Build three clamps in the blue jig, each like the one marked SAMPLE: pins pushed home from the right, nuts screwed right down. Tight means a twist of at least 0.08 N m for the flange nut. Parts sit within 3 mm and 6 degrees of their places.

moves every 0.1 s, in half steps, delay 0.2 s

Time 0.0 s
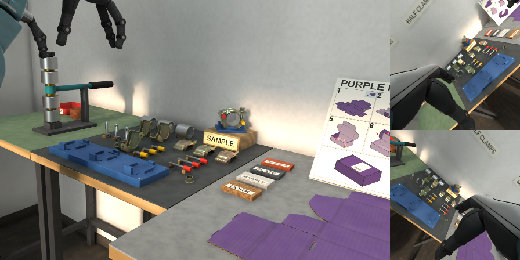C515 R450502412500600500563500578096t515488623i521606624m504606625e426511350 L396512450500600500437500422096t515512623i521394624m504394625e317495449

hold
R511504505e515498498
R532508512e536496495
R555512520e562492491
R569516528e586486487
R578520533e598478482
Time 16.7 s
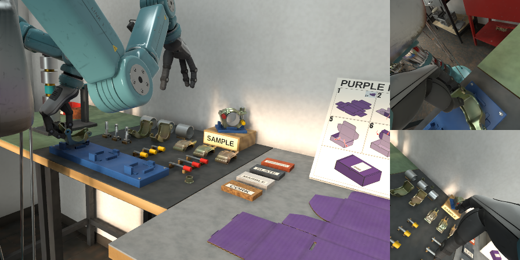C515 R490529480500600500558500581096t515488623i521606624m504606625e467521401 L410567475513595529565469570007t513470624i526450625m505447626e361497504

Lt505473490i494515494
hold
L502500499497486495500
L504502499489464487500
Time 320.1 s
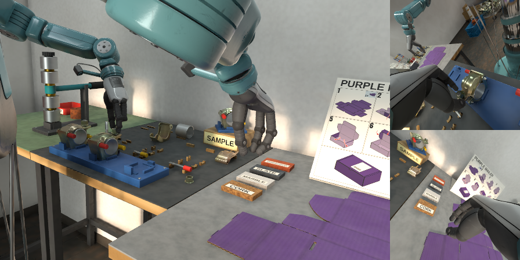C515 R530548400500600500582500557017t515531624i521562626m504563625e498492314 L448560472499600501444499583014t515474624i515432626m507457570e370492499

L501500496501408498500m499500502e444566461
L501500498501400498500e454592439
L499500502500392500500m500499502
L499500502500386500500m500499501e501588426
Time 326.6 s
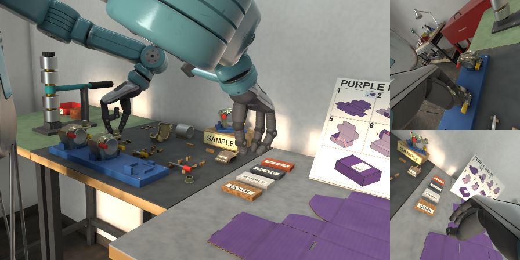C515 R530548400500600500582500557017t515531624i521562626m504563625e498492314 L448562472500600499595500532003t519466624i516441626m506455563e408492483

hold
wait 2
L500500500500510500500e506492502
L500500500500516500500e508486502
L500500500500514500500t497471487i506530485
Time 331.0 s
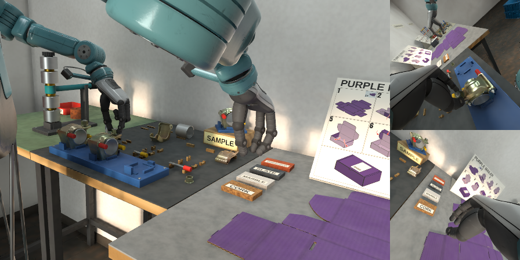C515 R530548400500600500582500557017t515531624i521562626m504563625e498492314 L448561472500600500413500548007t515470624i515438626m507457574e361492500

Lt500495498i501508497m500500499
Lt501489496i502514495m500500497
L500500500500502500500t501485495i502516494
L500500500500508500500m500500497
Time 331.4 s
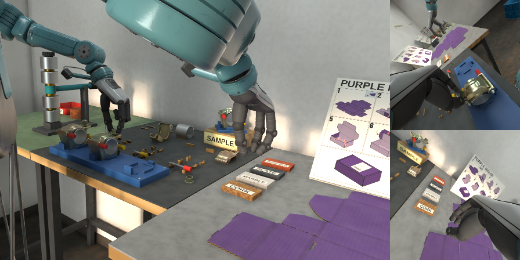C515 R530548400500600500582500557017t515531624i521562626m504563625e498492314 L448561472500600500413500548006t515469624i516440625m507457574e361492500

L500500500502516501500m500500497
L500498500502522501500m500500497
L500498500500520500500m500500497
L500500500500512500500
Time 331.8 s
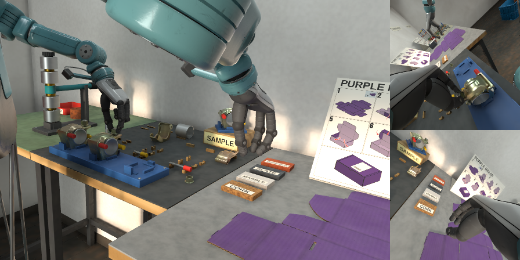C515 R530548400500600500582500557017t515531624i521562626m504563625e498492314 L448561472500600500416500554004t516468624i516441625m507456570e362492500

Lm500500497
hold
hold
L500498500500512500500t500479492i504522491m500499498
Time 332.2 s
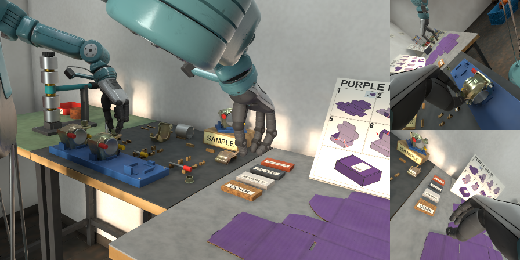C515 R530548400500600500582500557017t515531624i521562626m504563625e498492314 L448561472500600500421500561004t517468624i516441625m507456567e363492500

L500498500500522500500t501473489i505527488m500499498
L500500500500526500500i505527487m500499498
L500500500500524500500i505528487
L498498499499516502500m500500499
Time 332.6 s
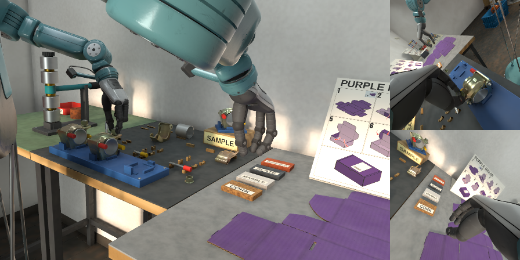C515 R530548400500600500582500557017t515531624i521562626m504563625e498492314 L448561472500600500428500569003t518467624i516441625m507455564e365492499

hold
L499500502
hold
hold
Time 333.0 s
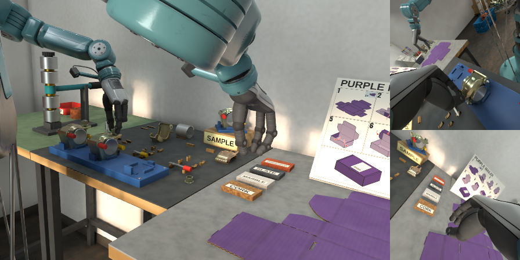C515 R530548400500600500582500557017t515531624i521562626m504563625e498492314 L448561472500600500434500575003t519467624i516441625m507455563e367493499

Lt497474489i506528486
L498500499500506500500
L498500499500514500500
L500500500500516500500
hold
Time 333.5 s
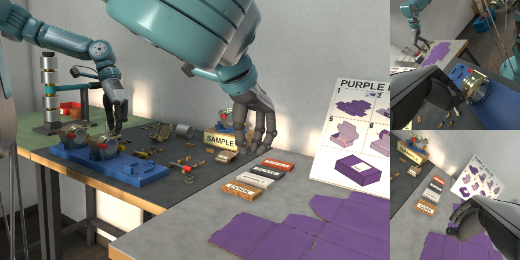C515 R530548400500600500582500557017t515531624i521562626m504563625e498492314 L448561472500600500434500575003t519467624i516441625m507455563e367493499

hold
Lt496474489
hold
hold
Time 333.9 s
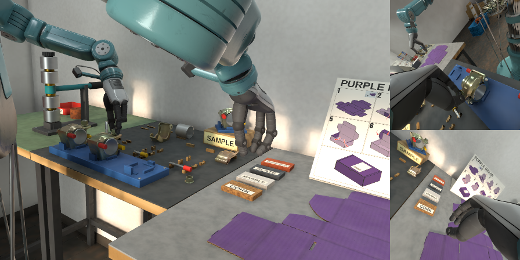C515 R530548400500600500582500557017t515531624i521562626m504563625e498492314 L448561472500600500440500580003t519467624i516441625m507455563e369493499

L498500499500510500500
L498500499500518500500
hold
Lt495474489i506529486
L498500501502502501500
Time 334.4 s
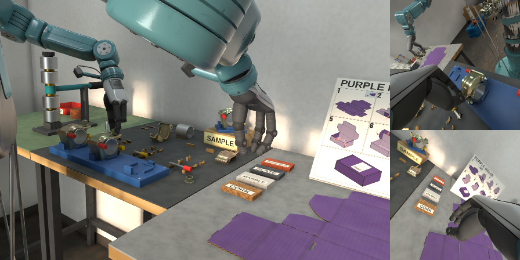C515 R530548400500600500582500557017t515531624i521562626m504563625e498492314 L448561472500600500445500584003t519467624i516441625m507455563e370494499

hold
hold
L499500502500510500500
L499500502500518500500
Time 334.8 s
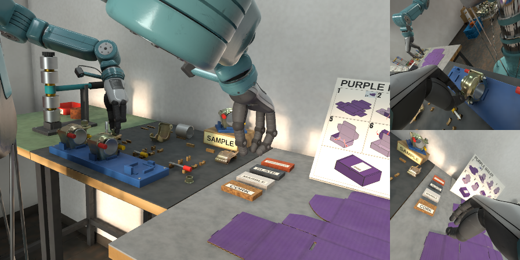C515 R530548400500600500582500557017t515531624i521562626m504563625e498492314 L448561472500600500447500585003t519467624i516441625m507455563e370494499

L498500499499514502500t494475489
hold
L498500501
hold
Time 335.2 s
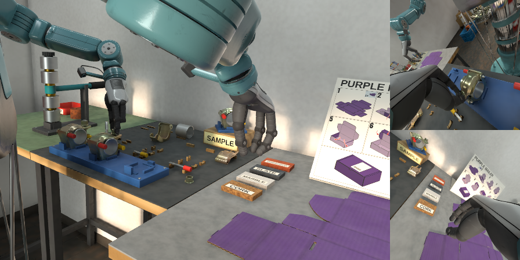C515 R530548400500600500582500557017t515531624i521562626m504563625e498492314 L449561472500600500453500588003t519467624i516441625m507455563e372494498

hold
hold
Lt493475489i506530485
hold
hold
Lt492475489
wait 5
L498500499502486501500t491475489e490492506
L498500499502470501500
L498500499500450500500
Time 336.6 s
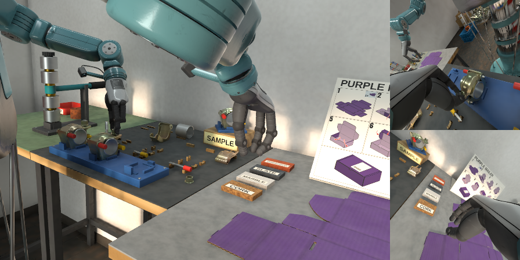C515 R530548400500600500582500557017t515531624i521562626m504563625e498492314 L449561472500600500452500588003t519467624i516441625m507455563e372494498

L498500499500438500500
L498500499500444500500
L501500498500458500500
L502498501501476498500
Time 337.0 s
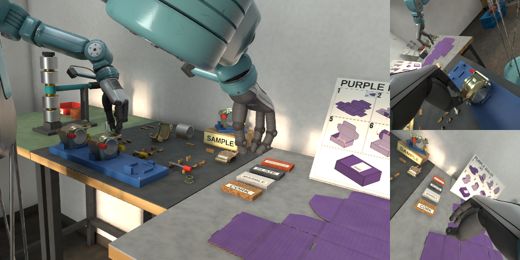C515 R530548400500600500582500557017t515531624i521562626m504563625e498492314 L448561472499600500424499565003t512466623i516441625m507455563e366492500

Lt501476490
L500498500
Lt503476490
hold
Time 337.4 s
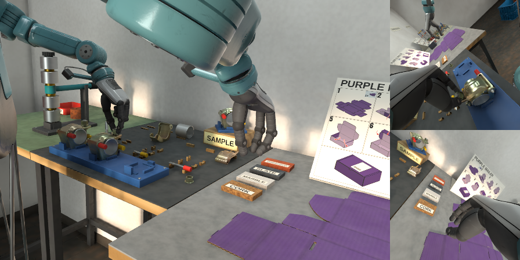C515 R530548400500600500582500557017t515531624i521562626m504563625e498492314 L448561471500600500415500552003t509466623i516441625m507455563e362492500

Lt502487496i503515494
Lt500499500i500499500
Lt500501500
Lt499501500i499498500
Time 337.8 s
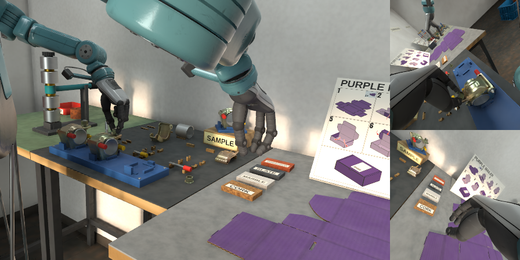C515 R530548400500600500582500557017t515531624i521562626m504563625e498492314 L448561471500600500415500553004t510467623i517442625m507455563e362492500

L500500500t499502500
Lt499502500i499498500
Lt502506500i500493500m500500502
Lt504505501i500493500m500501507
Lt505504501m500500506
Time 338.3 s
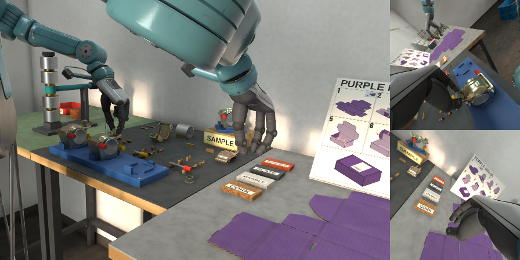C515 R530548400500600500582500557017t515531624i521562626m504563625e498492314 L448561472500600500415500553008t509470623i515438625m507455563e362492500

Lm499500506
L500492500t502500500m499499503
L500476500
L500464500t501500500m500500502
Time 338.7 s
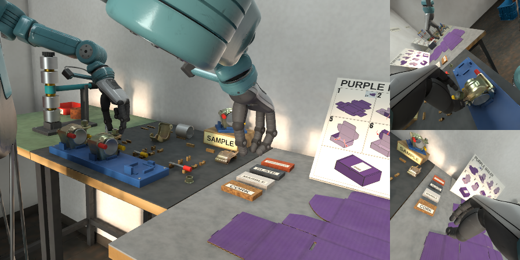C515 R530548400500600500582500557017t515531624i521562626m504563625e498492314 L448561471500600500415500553016t513475624i515431626m507456569e362492500

L500466500
L500476500m500500502
L500488500m500500502
hold
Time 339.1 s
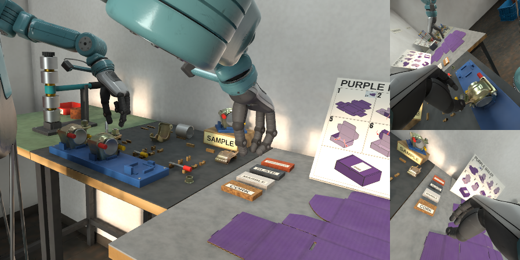C515 R530548400500600500582500557017t515531624i521562626m504563625e498492314 L448555471500600500415500553016t515475624i516431626m506456572e361490501

Lm500501501
hold
B501500499
B504498489
B510494471
B515491456
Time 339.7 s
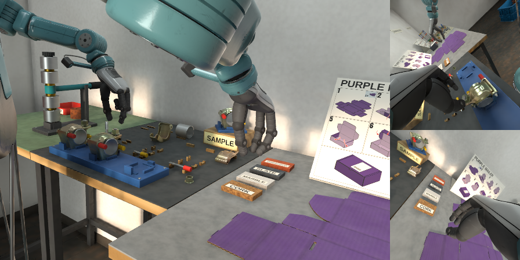C515 R530548400500600500582500557017t515531624i521562626m504563625e498492314 L448553471500600500415500553016t515475624i516431626m506457574e361489501

B518489449
B517490453
B512493465
B505497484
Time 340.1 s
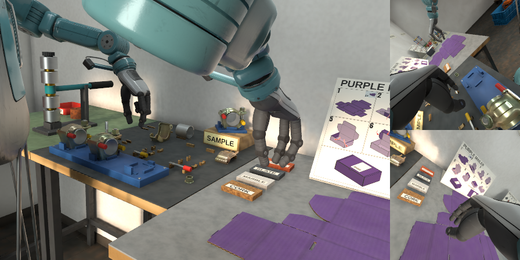C515 R537548386500600500587500549017t515531624i521562626m504563625e497492302 L463554465500600500421500561016t515475624i516431626m506457574e383489504

hold
hold
hold
hold
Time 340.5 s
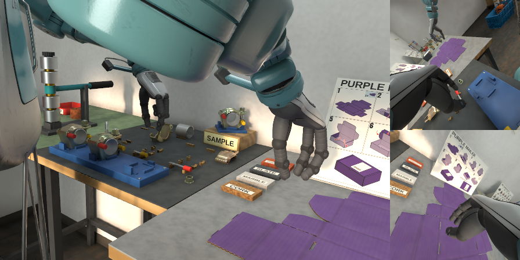C515 R543548374500600500591500541017t515531624i521562626m504563625e495492295 L476554459500600500426500568016t515475624i516431626m506457574e396489504

hold
hold
hold
Lt500503501i500496501m500500503
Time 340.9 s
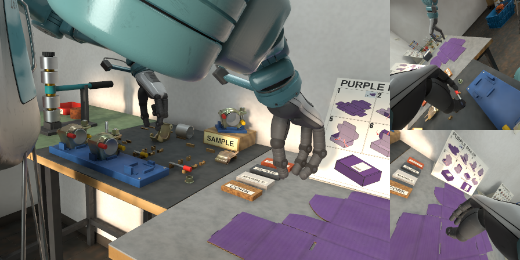C515 R543548374500600500591500541017t515531624i521562626m504563625e495492295 L475554459500600500426500567016t515475624i516431626m506457574e395489504

Lt500514502i500485502m499497518
Lt500525501i503476501m498478541
Lt501530499i507470498m498447546
Lt501525497i504478497m500447532
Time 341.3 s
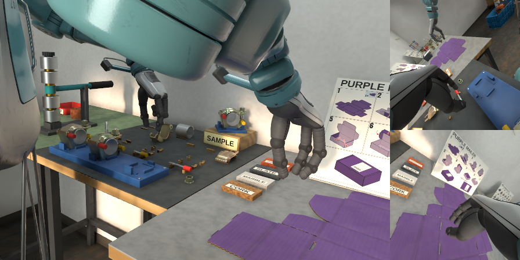C515 R543548374500600500591500541017t515531624i521562626m504563625e495492295 L475554459500600500426500567022t515479625i516426627m506457579e395489504

Li506487497m502459511
Lm502480500
hold
L501500502500498500500t500498500i501501500m501502499
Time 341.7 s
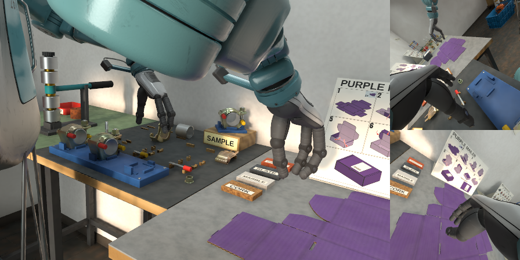C515 R543548374500600500591500541017t515531624i521562626m504563625e495492295 L475554459500600500426500567095t515510624i521395625m505403626e395489504

L502504523499484504500t500493501i500506500m500510500
L503508550498466506500t500487501i500509499m500513500
L507510578499448510500t500485501i500507499m500513500
L508512597499436512500t499487500i500508499m500512500
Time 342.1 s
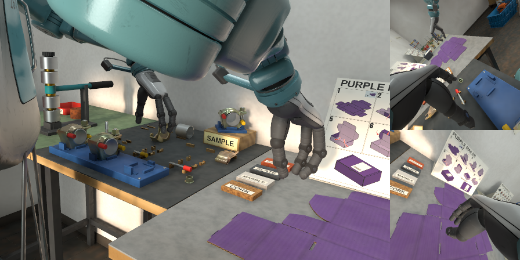C515 R543548374500600500591500541017t515531624i521562626m504563625e495492295 L476554461499600500423499564093t516509624i524401626m506400625e395489504

L510514606496430514500t499488500i500511500m500512500
L509516608496428514500t500488500i500512500m500512500
L507516607498428514500t500489500i500512500m500512500
L507514607500428515500t500490500i500512500m500512500
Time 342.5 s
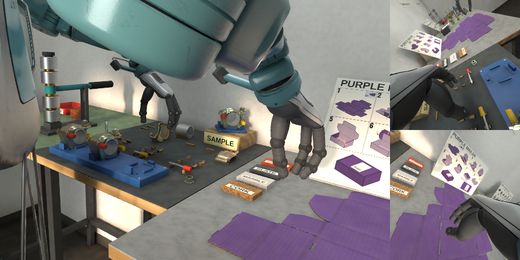C515 R543548374500600500591500541017t515531624i521562626m504563625e495492295 L477556480491600496404493526063t515492624i524413625m506415625e391488505

L509514610498428514500t500491500i500512500m500510500
L509514610498428514500t500491500i500505500m500505500
L507516607498428514500t500497500i500505500m500503500
L507516607500428515500t500496500e550502490
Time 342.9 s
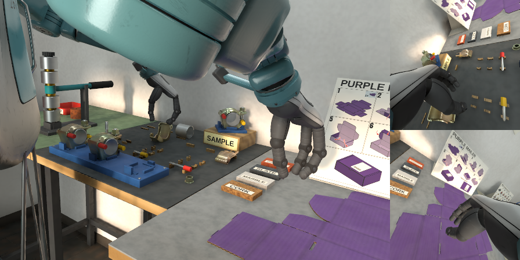C515 R543548374500600500591500541017t515531624i521562626m504563625e495492295 L478560503485598487405482474036t515480625i524428625m506430625e393488505

L510514606501430513500t500497499i500504499m500503499
L509514600499434512500t500498500i500501500m500501500
L506516574499450510500m500499500
L503518544500468506500
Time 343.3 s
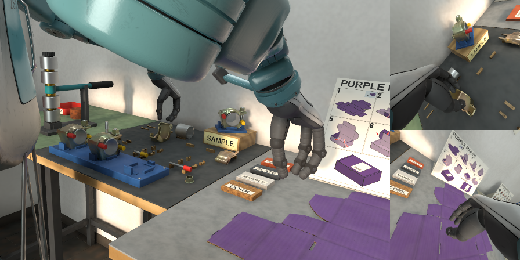C515 R543548374500600500591500541017t515531624i521562626m504563625e495492295 L479562522484596479429473435027t515475625i524432625m506433625e403489502

L503514521501486502500m500499500
L502504507502496501500
L502500501
hold
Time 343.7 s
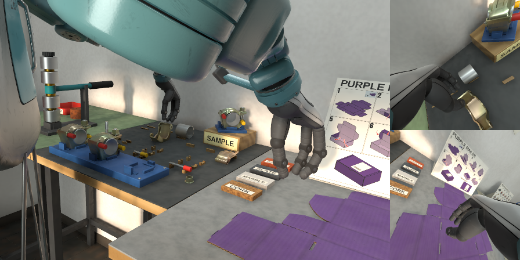C515 R543548374500600500591500541017t515531624i521562626m504563625e495492295 L480566536486595472455469416026t515474625i524433625m506432625e413491498

hold
L497520495
L494538490502502501500
L495542488
